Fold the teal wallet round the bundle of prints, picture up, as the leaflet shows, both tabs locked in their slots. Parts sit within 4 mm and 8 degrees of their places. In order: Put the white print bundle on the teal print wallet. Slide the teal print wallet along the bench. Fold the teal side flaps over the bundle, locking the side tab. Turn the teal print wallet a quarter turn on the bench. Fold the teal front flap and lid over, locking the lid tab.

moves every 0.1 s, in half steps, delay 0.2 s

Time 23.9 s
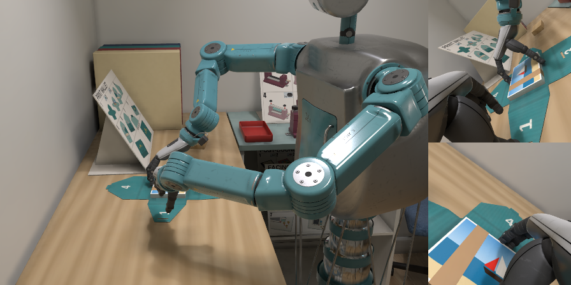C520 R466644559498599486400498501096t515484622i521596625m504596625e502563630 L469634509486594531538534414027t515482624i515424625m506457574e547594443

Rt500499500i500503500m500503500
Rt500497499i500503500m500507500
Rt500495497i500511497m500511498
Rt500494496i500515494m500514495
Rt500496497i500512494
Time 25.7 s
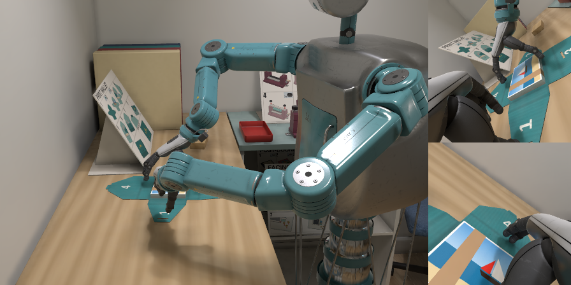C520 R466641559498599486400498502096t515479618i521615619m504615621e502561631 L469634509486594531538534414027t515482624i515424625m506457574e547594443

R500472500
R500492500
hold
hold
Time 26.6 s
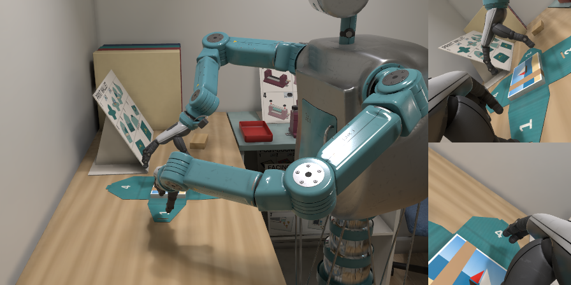C520 R466632559498599486400498501096t515479618i521615619m504614621e503556632 L469634509486594531538534414027t515482624i515424625m506457574e547594442

Rt500506503m501461460
hold
hold
Rm501499494
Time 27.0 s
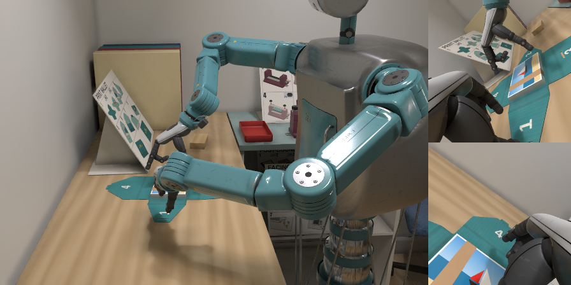C520 R466632559498599486400498501076t515487622i516607623m505548587e503556632 L469634509486594531538534414027t515482624i515424625m506457574e547594442

Rt500505502i500497501 L500500502
R498500502500494502500t500510502i500492502 L502500510
R498500504500486506500t500513501i500489501 L507500520
R496500506498484506500t500512500i500488501 L509502524
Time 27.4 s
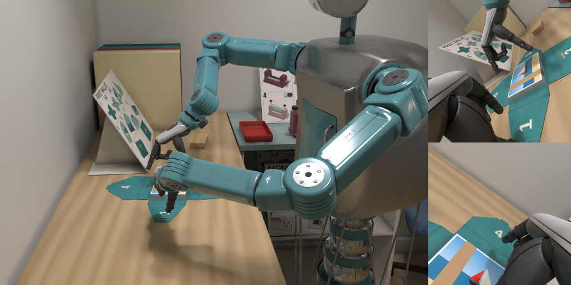C520 R466632559498599486400498501072t515488623i515605624m506544576e503556632 L469634509486594531538534414027t515482624i515424625m506457574e547594442

R496502504498484506500t500510500i500488500 L509502524
R494502504498482506500t500511500i500488500 L507502524
R494502506498482506500t500513500i500489500 L507500524
R492502508498484506500t500507500i500494500 L509500526
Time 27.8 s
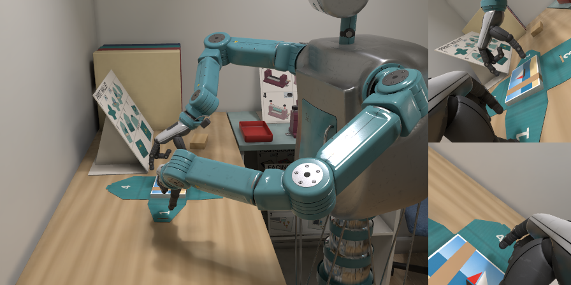C520 R465632560495599485401494491049t515503624i515591626m507544575e504556635 L471634514486594531538534414027t515482624i515424625m506457574e546595443

R492502508500484506500t500507500i500493500m500500498 L509502524
R490502508500482506500t500499500i500498500m500500499 L507502524
R490502508498482506500t500502500i500496500 L507500524
R490502510498484504500t500502499i500495499 L507500524
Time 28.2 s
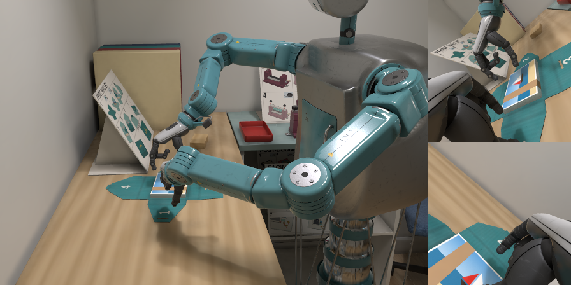C520 R464632561493599484403490478033t515514625i515580626m507544574e507557639 L472634519486594531538534414027t515482624i515424625m506457574e546595444

R488504510498484504500t501515498i501484498m500500498 L509502524
R488502510498484506500t500501500i500499500m500500501e508494512 L509502524
R488504510498484506500t500499501i500504501e508496512 L509502524
R488502510500482506500i499508501e508504510 L507500524
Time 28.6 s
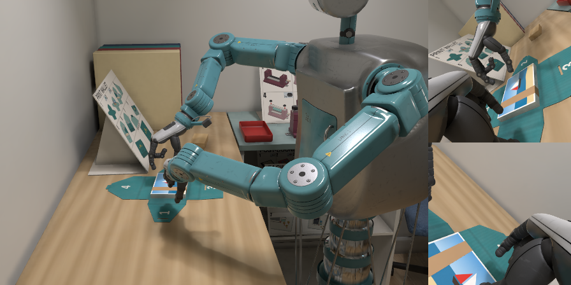C520 R461633563491598482407486466025t515518624i516572625m507544573e509558643 L474635524486594531538534414027t515482624i515424625m506457574e545596446

R488504510500482506500t500498500e510508514 L507500524
R488502512498482506500e513512516 L507500526
R488504512498478506500 L509502526
R486502514498474510500 L507502524
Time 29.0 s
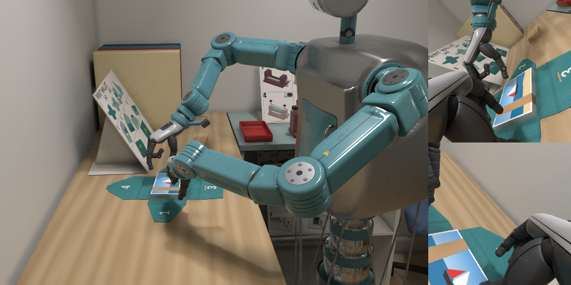C520 R459633565489598481413482455027t515518625i515576626m507544575e511558645 L475635529486594531538534414027t515482624i515424625m506457574e545596448

R484502515498468512500 L507502522
R484504515498466512500 L509502524
R482506515496466510500 L509500526
R481506517496466510500 L509500524
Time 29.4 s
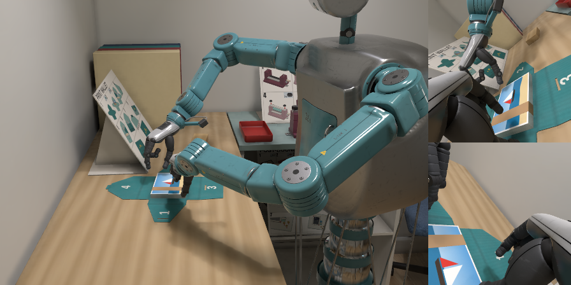C520 R456634568487597478425476439027t515518624i515576626m507544575e513558648 L477635534486594531539534414027t515482624i515424625m506457574e544596450

R479504519498466512500 L507500524
R479504519498466512500 L507502524
R481506519498468510500e490508486 L507502524
R488504512500480506500e496514496 L504502514
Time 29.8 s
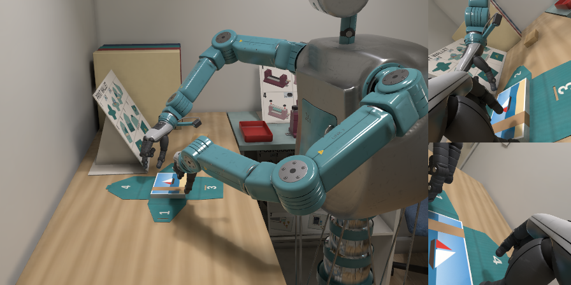C520 R452635571485595472445469423027t515518624i515576626m507544575e511555646 L479635539486594531538534414027t515482624i515424625m506457574e543597452

R498502504500492502500e498506498
hold
hold
R500514498 L502514498
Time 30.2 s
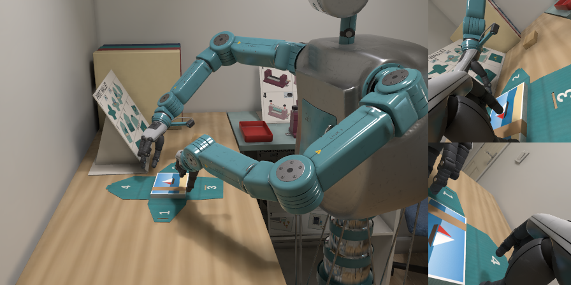C520 R449636574485594469459466415027t515518624i515576626m507544575e510557644 L480636543486594531538534414027t515482624i515424625m506457574e542597453

R500526496e498524498 L502526496
R500528498e500528500 L502528496
R500522500e500522500 L500522498
R500516500 L500514502
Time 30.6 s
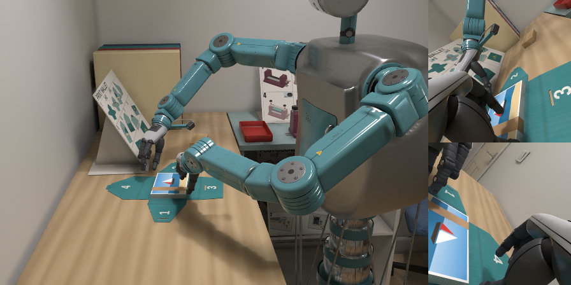C520 R449638573485594469459466415027t515518624i515576626m507544575e510559644 L480638542486594531538534414027t515482624i515424625m506457574e543598454

R500512500 L500512502
hold
R500502498 L500502498
R501502484500496500500 L504500486500498500500
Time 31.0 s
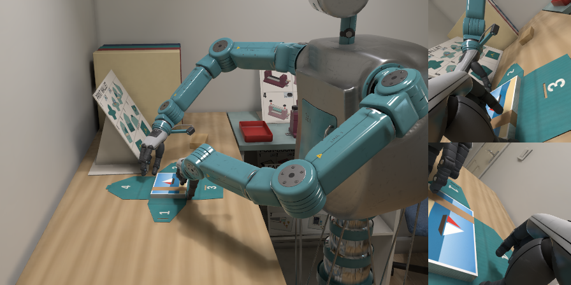C520 R449642573485594469459466415027t515518624i515576626m507544575e510563643 L480642542486594531538534414027t515482624i515424625m506457574e544600454

R503502468500494500500 L509500474500494500500e511494472
R502502454500492500500 L513500462500492500500
R504502444500490500500 L512500456500490500500
R504502438500490500500 L514502451500488500500
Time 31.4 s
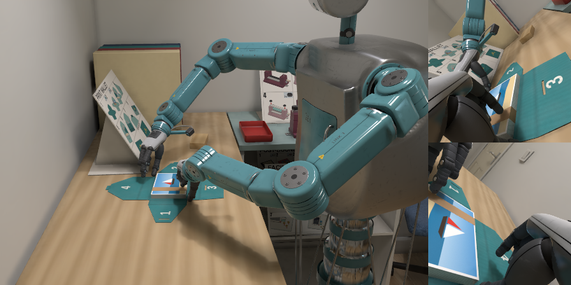C520 R449642570486594469461466415028t515517624i515576626m507544575e508563641 L481642539485594531540534415027t515482624i515424625m506457574e545600452

R504502432500488500500 L516502447500488500500
R503502426500488500500 L518502443500488500500t500501500
R505502422500486500500 L518500441500488500500
R505502422498486500500t502501500 L518500439500486498500
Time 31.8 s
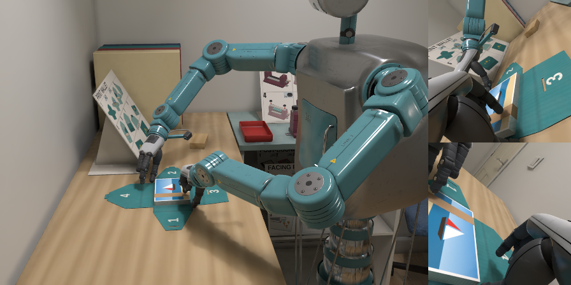C520 R450642558488594468468466412028t514517624i515576626m507544575e503563633 L484642529482594529547534419027t515482624i515424625m506457574e551600442

R505500422498488500500 L516500439500486498500t500502500
R505500424498488500500 L516502443500488500500t500501500
R505502428500488500500 L516502445500488500500
R506502434500488500500 L514502449500490500500
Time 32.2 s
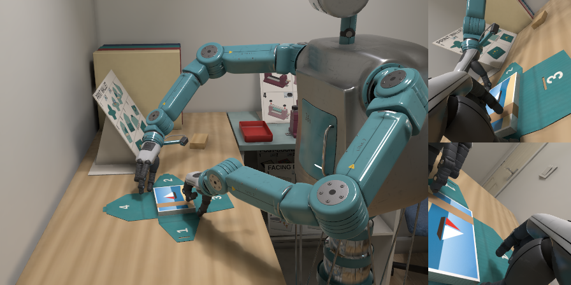C520 R451642541491594467476466409028t514517624i515576626m507544575e498564621 L488642516480594528555534424027t515482624i515424625m506457574e559599433

R506500440498490500500t502501501 L512502456500490500500
R504500450498492500500 L511502464500492500500
R503502460500494500500 L509502470500494500500
R501502476500496500500t503502500 L503502482500496500500
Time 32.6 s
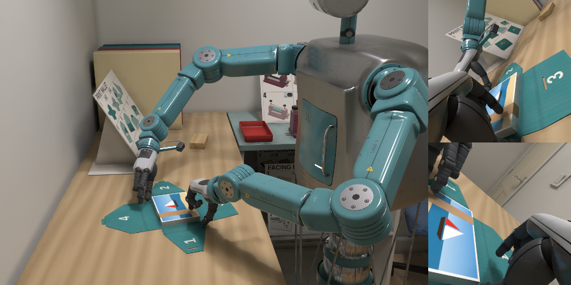C520 R452642527494594467484466407029t514516624i515576626m507544575e496565609 L491642505478594526561534428028t515483624i515424625m506457574e567598426

L500500492
R500494498 L500492500
R500482500t502502499 L500482500
R498470500t501502499 L500470500
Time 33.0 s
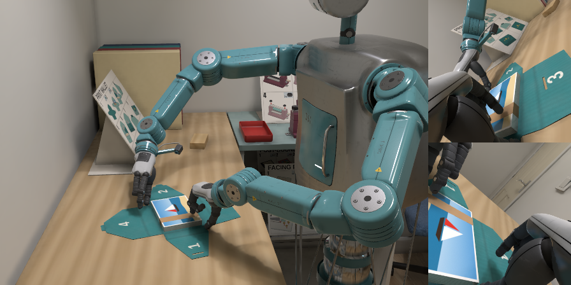C520 R453642522496594467488466407029t515516625i515576626m507544575e495566604 L492642501477594525563534430028t516483624i515424625m506457574e570597424

R500466508t499500500 L498466496
R511476536500502500500t498499500 L497476468
R522488567 L496488436500502500500
R529494583500504500500 L493494420500504500500
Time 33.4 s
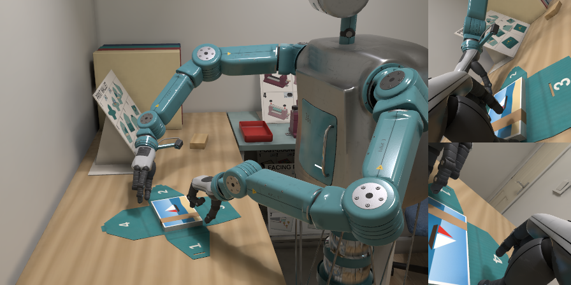C520 R453637522496594466487466407027t517518624i515576626m507544575e495562605 L492637501477594525563534430028t515483624i515424625m506457574e570595423

R531496583 L493498418500504500500
R531496583500502500500 L493496420500504500500
R529498583500502500500 L493496420500504500500
R529496583500504500500 L493496418500504500500
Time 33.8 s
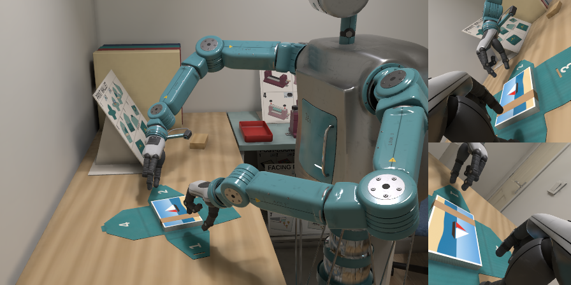C520 R459635538494594466485466407028t515517624i515576626m507544575e499558622 L491635486477594525562534429028t515483624i515424625m506457574e575589418

R529496577 L495498424500504500500e514492492
R518498549500502498500 L498498452
hold
hold
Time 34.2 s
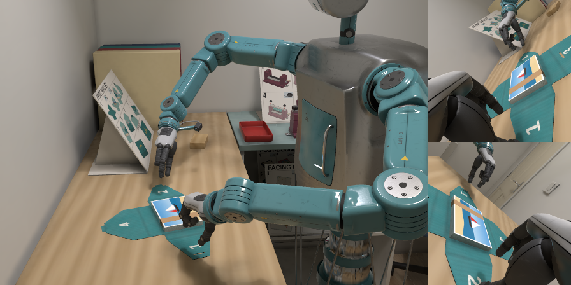C520 R465634555493594466483466408028t515517624i515576626m507544575e506555638 L489634469478594526560534427028t515483624i515424625m506457574e579588415

hold
R490508456500488500500 L505518526500488500500
R485518414500478500500 L508532550500478500500
R494526394500482500500 L496534550500482500500
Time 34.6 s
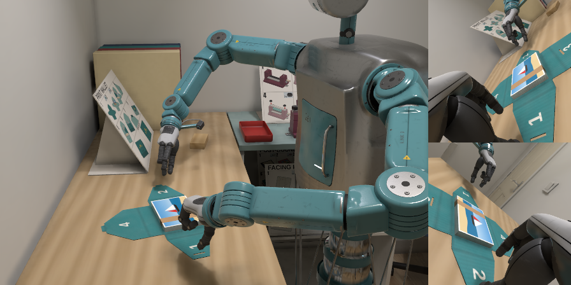C520 R466634557494594466482466408028t515517624i515576626m507544575e507555640 L489634467478594526559534427028t515483624i515424625m506457574e580587415

R509526402 L483528537
R513524417 L485522523
R512520436 L494516510
R511512458
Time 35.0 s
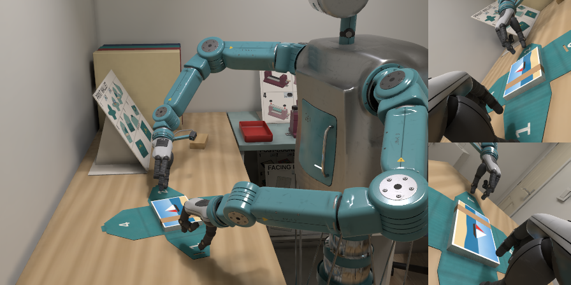C520 R465639538498594466493466406028t515517624i515576626m507544575e499560623 L488640476475594524567534434028t515483624i515424625m506457574e578589417

R507504478
R504502488
R504502492
R502500496
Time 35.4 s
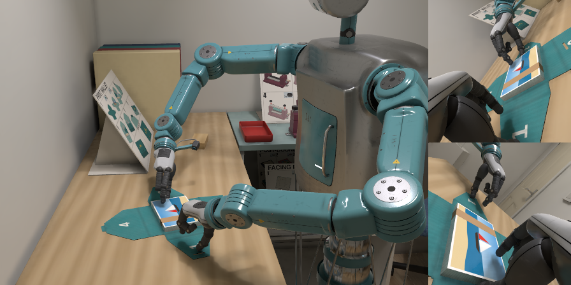C520 R467642528497594466493466406028t515517624i515576625m507544575e497563616 L487642477475594523567534434027t515483624i515424625m506457574e577590418

hold
R498498506
R495494516
R490486544 L502498498
